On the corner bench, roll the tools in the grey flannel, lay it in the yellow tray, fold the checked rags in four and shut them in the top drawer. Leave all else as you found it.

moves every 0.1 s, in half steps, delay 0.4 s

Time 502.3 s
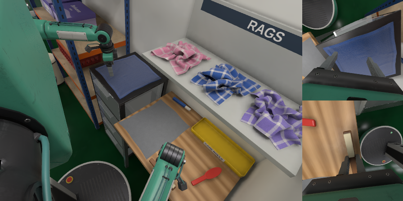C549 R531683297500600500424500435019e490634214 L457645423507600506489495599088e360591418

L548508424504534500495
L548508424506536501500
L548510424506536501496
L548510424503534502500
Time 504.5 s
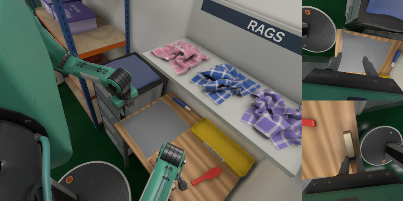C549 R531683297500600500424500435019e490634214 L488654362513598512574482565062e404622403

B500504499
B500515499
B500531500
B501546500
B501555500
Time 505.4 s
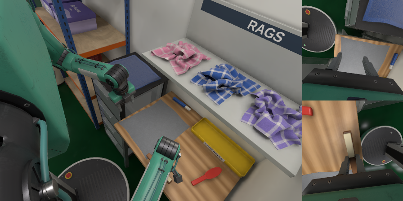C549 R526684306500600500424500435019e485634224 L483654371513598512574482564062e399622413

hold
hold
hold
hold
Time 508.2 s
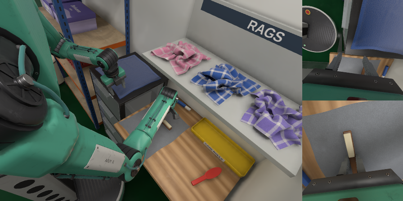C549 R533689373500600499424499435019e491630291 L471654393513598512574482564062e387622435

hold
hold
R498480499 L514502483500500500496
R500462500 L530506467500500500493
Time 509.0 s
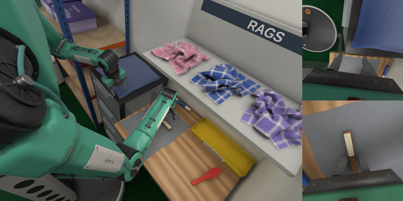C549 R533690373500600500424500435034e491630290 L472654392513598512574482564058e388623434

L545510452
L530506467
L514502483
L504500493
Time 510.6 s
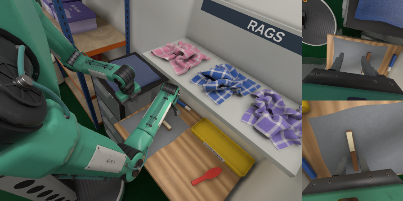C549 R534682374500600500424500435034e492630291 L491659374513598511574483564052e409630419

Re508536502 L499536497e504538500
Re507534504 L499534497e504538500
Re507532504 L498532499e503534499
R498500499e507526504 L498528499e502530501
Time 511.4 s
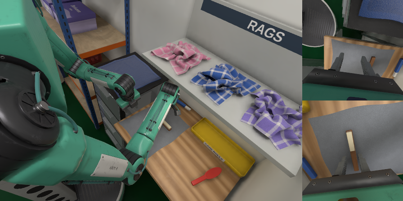C549 R534682374500600500424500435034e493642291 L491672374513598511574483564052e409642418

hold
hold
R510498515502498497500
R524498534506498494500
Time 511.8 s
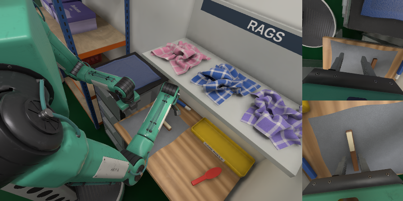C549 R534682374500600500424500435034e494645291 L491675375513598511574483564052e409646419

R538496554509496492500
R544496564510496490500
R547494570511496488500
R549494571511496488500
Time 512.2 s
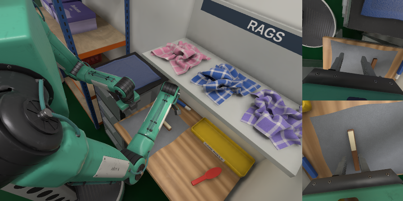C549 R535682376501600501425502434034e494644292 L491675374513598511574483564052e409646419

R549494571511494488500
R550494570511494488500
R549494571511494488500
R547494568511496488500
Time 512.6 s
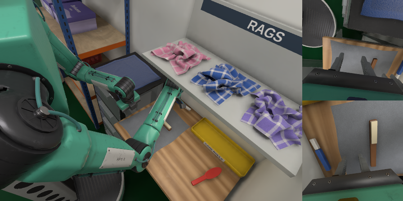C549 R543682388507600507427510433034e499640301 L491675375513598511574483564052e409646419

R536494555510496490500
R525494537507498492500
R512496519
R504496505
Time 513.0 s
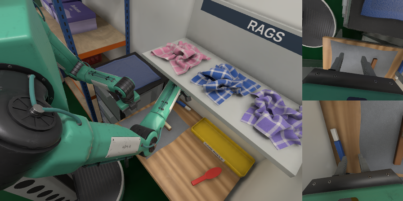C549 R554681403514598515430520431034e504632311 L491675375513598511574483564052e409646419

hold
hold
R500506500503498499500
R502514501
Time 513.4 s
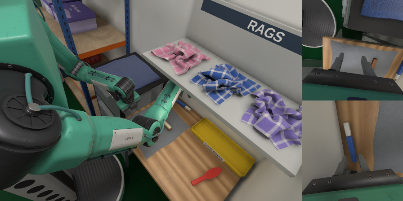C549 R560681412519596519433527431034e506626318 L491675375513598511574483564052e409646419

R503524502501498498500
R504526505501498498500
R504528505
R503528502
R504522500501500498500
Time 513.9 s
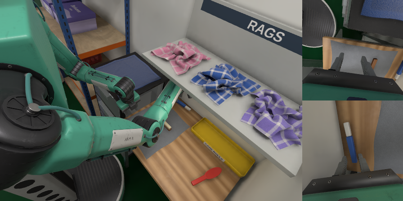C549 R560682412519596520434528431034e506627318 L490675375513598511574483564052e409646419

R503516499501500498492
R500508500
R498504499500500500495
hold
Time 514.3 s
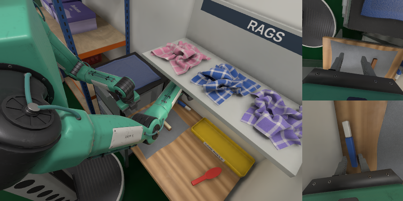C549 R561688413520596521434529430034e506625320 L491675375513598511574483564052e409646419

hold
R499500497500500500492
hold
R499500497500500500492
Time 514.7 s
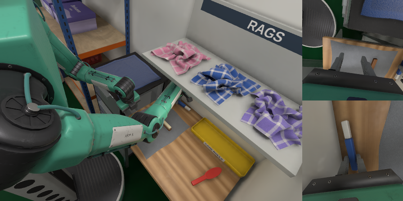C549 R562691413520596521435529430023e506625321 L491675375513598511574483564052e409646419

hold
hold
R495484493
R489468487
R480458479499500502500
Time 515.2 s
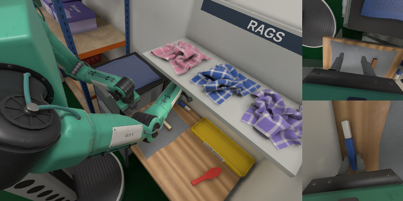C549 R562691413520596521435529430022e506625321 L490675375513598511574483564052e409646419

R469462469497502505500
R459476459493504508492
R453490448490506510500
R450498446489506512500
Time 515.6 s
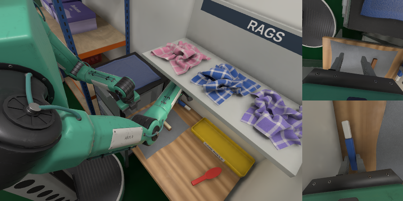C549 R561687412520596521435529430021e506626319 L491675375513598511574483564052e409646419

R448500445489506512500
R448500445488506514500e477524476
R446498444488506514500e476524477
R446498444488506514500e477522476
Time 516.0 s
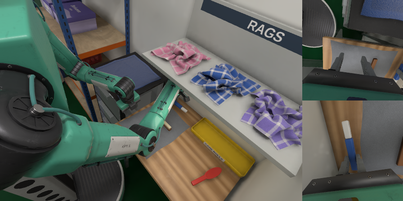C549 R552683403515598515431522431021e504632312 L490675375513598511574483564052e409646419

R448502445489506512500
R455512454490504510500
R463524463492502507500
R477530476495502504500
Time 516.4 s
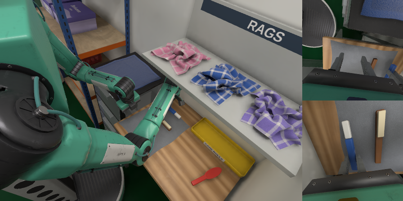C549 R542683392507600507427510433021e499638305 L491675375513598511574483564052e409646419

R487528486
R496516495
hold
hold
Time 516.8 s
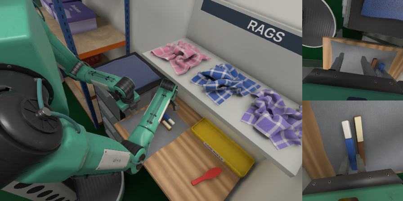C549 R533687383501600500425501434021e494642300 L491675375513598511574483564052e409646419

hold
hold
R499498497500500500492
R498498499
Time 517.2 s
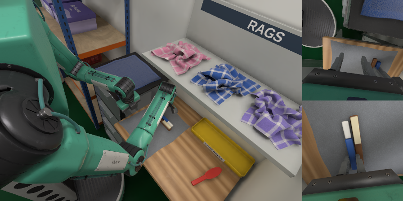C549 R533690383500600500424500435019e493643298 L491675375513598511574483564052e409646419

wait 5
R498498499500500500515
hold
hold
hold
R498486495500500500504
R499462493
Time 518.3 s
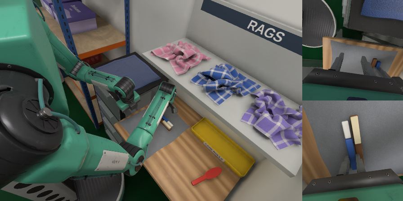C549 R532690383500600500424500435019e493643298 L491675375513598511574483564052e409646419

R505450482500506500500
R513456468500516500500
R523472455500524500503
R530486448500530500500
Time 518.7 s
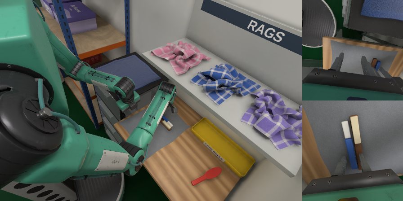C549 R532690383500600500424500435038e493643298 L491675375513598511574483564052e409646419

R532496443500536500500
R532498443500536500500
R532498443500536500500
R532498443500536500500e491508479
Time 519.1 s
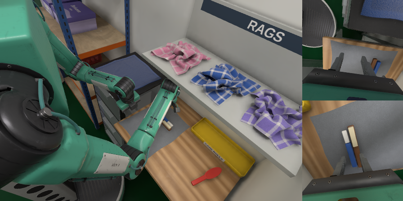C549 R535681377500600500418500442041e494644295 L491675375513598511574483564052e409646419

R532500443500536500500e490508481
R531500444500536500500
R534498444498536499503
R534498444498536499500
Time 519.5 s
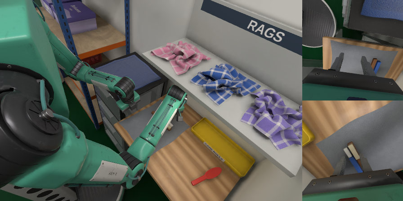C549 R542680365500600500406500465041e493646289 L491675375513598511574483564052e409646419

R532498443500536500500
R532498443500534500500
R532498443500534500500
R532498443500536500500
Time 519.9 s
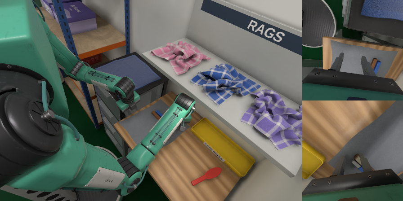C549 R549680354500600500400500491044e491647284 L491675374513598511574483564052e409646419

R532498443500536500500
R531498444498536499500
R531498444498536499500
R532498443500536500500
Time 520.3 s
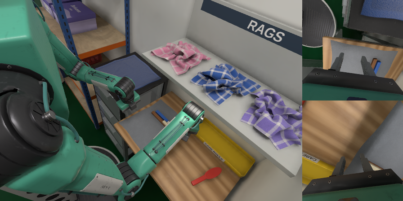C549 R557680342500600500401500516044e491648280 L491675374513598511574483564052e409646419

R532498443500536500503e502500497
R532498443500536500500
R531498444500536500500
R534498444499536497500
